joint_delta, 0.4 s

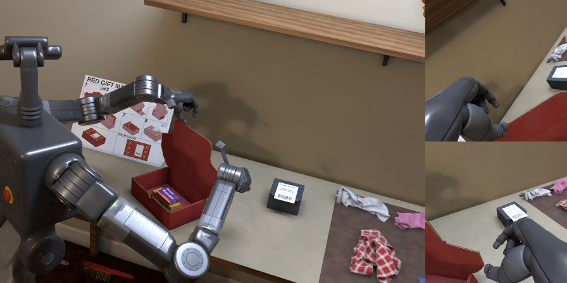R joints 43 51 -30 102 66 -57 56, 556 -226 204, 13 67 -73, 98 -19 0, 18, tips 15 24 125, 15 70 126, 6 44 74, -10 40 66, -21 39 59. L joints 75 11 -53 101 18 -97 53, 567 3 337, 41 -2 -91, -91 5 -41, 17, tips 15 -24 124, 15 -69 125, 6 -44 74, -10 -40 66, -22 -39 60. Torso joints 320. Base. Camera -494 -1154 1114, 63 61 -48, 74 -67 12

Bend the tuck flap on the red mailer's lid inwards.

R500499499500498500501501t500500500i500500500m500500500r500500500l500500500 L452520464523457533534492t500495500i500504500m499500500r500499500l500500500 T501 B500500500
